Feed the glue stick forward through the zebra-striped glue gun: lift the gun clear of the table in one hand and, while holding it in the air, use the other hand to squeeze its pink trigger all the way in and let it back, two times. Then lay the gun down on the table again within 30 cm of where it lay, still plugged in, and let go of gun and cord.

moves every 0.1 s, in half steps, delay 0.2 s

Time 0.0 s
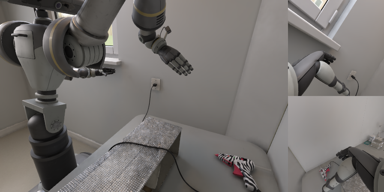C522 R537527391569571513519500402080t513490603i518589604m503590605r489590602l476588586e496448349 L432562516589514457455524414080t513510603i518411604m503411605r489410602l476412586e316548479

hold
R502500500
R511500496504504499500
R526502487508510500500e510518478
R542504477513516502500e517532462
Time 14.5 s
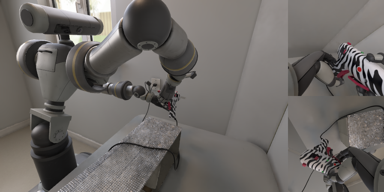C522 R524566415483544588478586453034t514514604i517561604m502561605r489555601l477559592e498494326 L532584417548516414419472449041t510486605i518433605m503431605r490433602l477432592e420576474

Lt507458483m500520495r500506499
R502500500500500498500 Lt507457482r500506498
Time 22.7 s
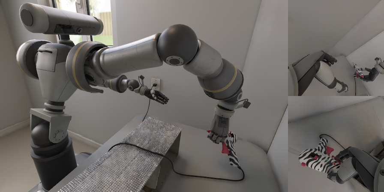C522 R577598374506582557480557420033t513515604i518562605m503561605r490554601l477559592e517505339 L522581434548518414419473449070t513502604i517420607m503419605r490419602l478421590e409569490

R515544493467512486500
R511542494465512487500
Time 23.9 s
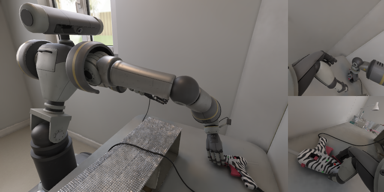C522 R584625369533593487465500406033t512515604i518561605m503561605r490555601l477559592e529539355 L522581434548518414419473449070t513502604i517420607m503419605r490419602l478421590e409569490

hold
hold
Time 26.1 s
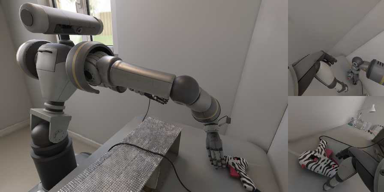C522 R583621369534593485464498407080t512493604i518586605m504586605r489593600l476585587e529539355 L522581434548518414419473449070t513502604i517420607m503419605r490419602l478421590e409569490

R493418504
R491420504
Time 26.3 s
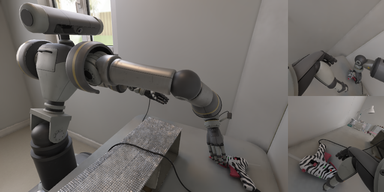C522 R583614369535593485464498407080t512493604i518586605m504586605r490587602l476585587e529534354 L522581434548518414419473449070t513502604i517420607m503419605r490419602l478421590e409569490

R491440504r500499500
R494464501
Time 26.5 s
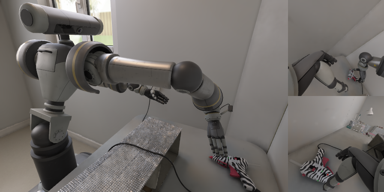C522 R582605369535593485464498407080t512493604i518586605m504586605r490587602l476585587e528527352 L522580434548518414419473449070t513502604i517420607m503419605r490419602l478421590e409569490

R498486500
R500496500
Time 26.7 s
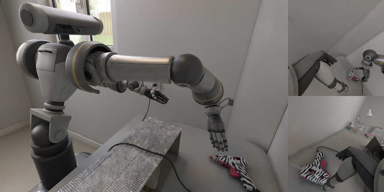C522 R581599369535593485464498407080t512493604i518586605m504586605r490586602l476585587e527522350 L522580434548518414419473449070t513502604i517420607m503419605r490419602l478421590e409569490

hold
hold
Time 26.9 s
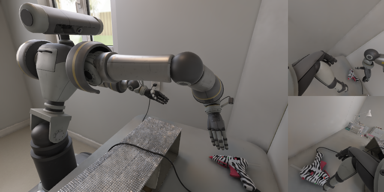C522 R581598369534593485464498407080t512493604i518586605m504586605r490586602l476585587e527521350 L522581434548518414419473449070t513502604i517420607m503419605r490419602l478421590e409569490

hold
hold
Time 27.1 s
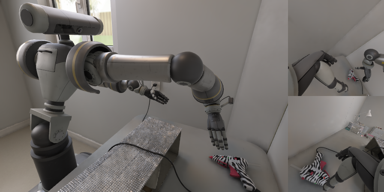C522 R581598369534593485464498407080t512493604i518586605m504586605r490586602l476585587e527521350 L522581434548518414419473449070t513502604i517420607m503419605r490419602l478421590e409569490

hold
hold
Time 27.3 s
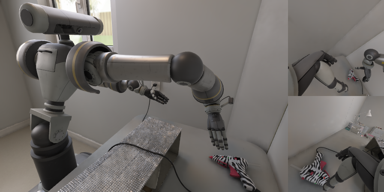C522 R581598369534593485464498407080t512493604i518586605m504586605r490586602l476585587e527521350 L522581434548518414419473449070t513502604i517420607m503419605r490419602l478421590e409569490

hold
hold
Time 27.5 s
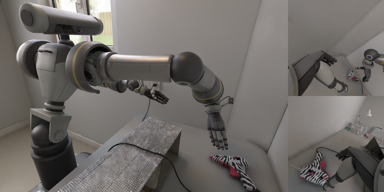C522 R581598369534593485464498407080t512493604i518586605m504586605r490586602l476585587e527521350 L522581434548518414419473449070t513502604i517420607m503419605r490419602l478421590e409569490

hold
hold
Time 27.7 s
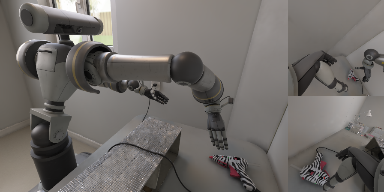C522 R581598369534593485464498407080t512493604i518586605m504586605r490586602l476585587e527521350 L522581434548518414419473449070t513502604i517420607m503419605r490419602l478421590e409569490

hold
hold
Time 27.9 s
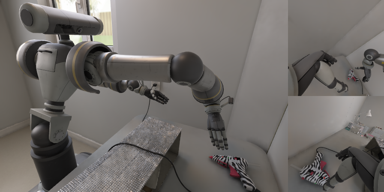C522 R581598369534593485464498407080t512493604i518586605m504586605r490586602l476585587e527521350 L522581434548518414419473449070t513502604i517420607m503419605r490419602l478421590e409569490

hold
hold
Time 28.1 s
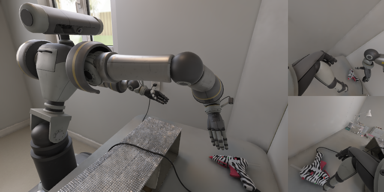C522 R581598369534593485464498407080t512493604i518586605m504586605r490586602l476585587e527521350 L522581434548518414419473449070t513502604i517420607m503419605r490419602l478421590e409569490

hold
hold
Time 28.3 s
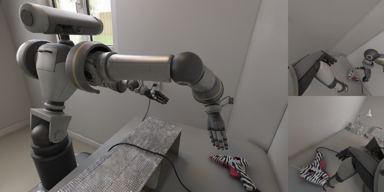C522 R581598369534593485464498407080t512493604i518586605m504586605r490586602l476585587e527521350 L522581434548518414419473449070t513502604i517420607m503419605r490419602l478421590e409569490

done
